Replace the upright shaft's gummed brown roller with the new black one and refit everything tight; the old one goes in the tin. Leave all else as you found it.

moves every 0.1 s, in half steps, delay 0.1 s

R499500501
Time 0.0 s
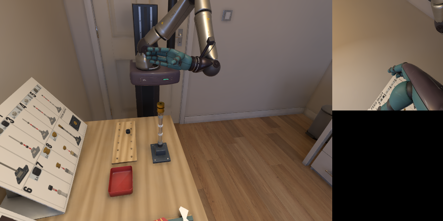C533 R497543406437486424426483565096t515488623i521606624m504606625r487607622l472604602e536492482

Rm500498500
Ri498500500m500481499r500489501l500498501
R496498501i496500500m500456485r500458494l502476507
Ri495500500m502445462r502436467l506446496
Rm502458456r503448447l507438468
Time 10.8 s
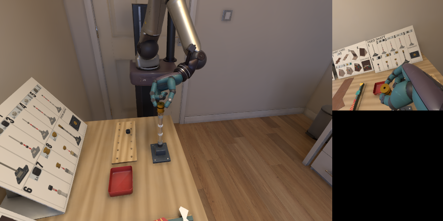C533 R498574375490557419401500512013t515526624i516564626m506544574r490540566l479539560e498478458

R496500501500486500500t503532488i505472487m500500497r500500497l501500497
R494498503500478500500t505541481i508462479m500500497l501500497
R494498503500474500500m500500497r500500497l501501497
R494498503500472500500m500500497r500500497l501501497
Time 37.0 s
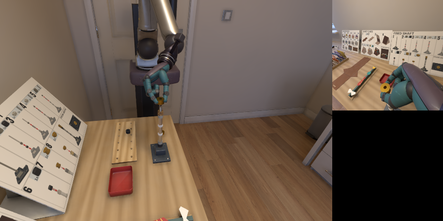C533 R497568375526572436407499462007t515531624i516561625m506544570r490540562l479540556e480470476

R473506544m500500497r500500497l500500498
R466542560
R460582568m500500497r500501497l500501498
R460608568
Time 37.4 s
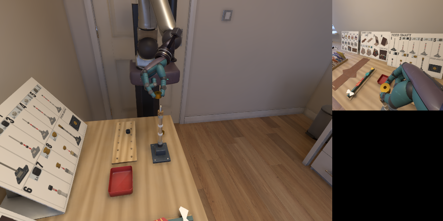C533 R493569382526572435407499462007t515530624i516561625m506544567r490540559l479540554e479469480

R460626565m500500497l500501498
R464632561
R467636556m500501498r500501499l500501499e522560337
R472638552
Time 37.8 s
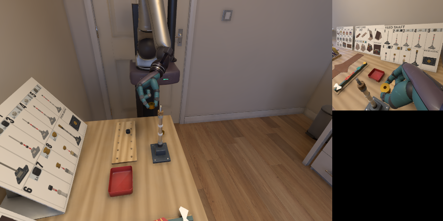C533 R487589392526572436407499462007t515531624i516561625m507544564r490541557l478541552e483474461

R476640545
R480640540500500497500r499501499
R483632535
R485620528
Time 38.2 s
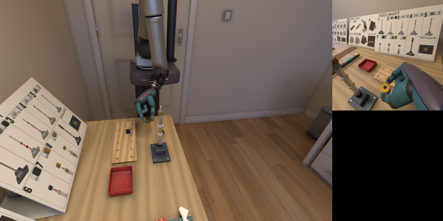C533 R483614399526572436407500462007t515531624i516561625m507545563r490542556l478542551e487494431

R491598520
R493576513
R496548507
R497526503
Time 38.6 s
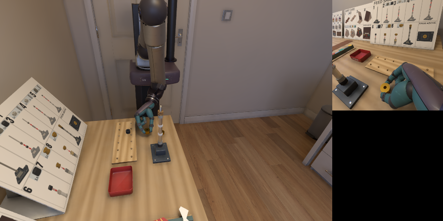C533 R482628402526572436407500462007t515531624i516561625m507545563r490543556l478542551e490512417

R499510501
hold
hold
hold
